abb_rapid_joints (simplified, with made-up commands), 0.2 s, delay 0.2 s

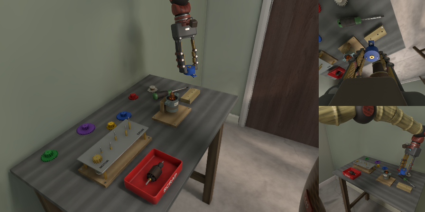R joints 41 55 20 38 2 84 6, 589 -467 162, -22 22 -95, -73 -68 1, 48. Torso joints 260. Camera 440 419 550, 26 -80 -55, -96 -29 -3
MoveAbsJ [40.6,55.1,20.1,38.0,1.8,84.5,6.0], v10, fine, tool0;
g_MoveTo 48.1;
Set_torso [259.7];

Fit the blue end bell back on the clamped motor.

MoveAbsJ [38.8,43.2,27.2,49.4,12.0,74.5,35.5], v300, fine, tool0;
g_MoveTo 39.0;
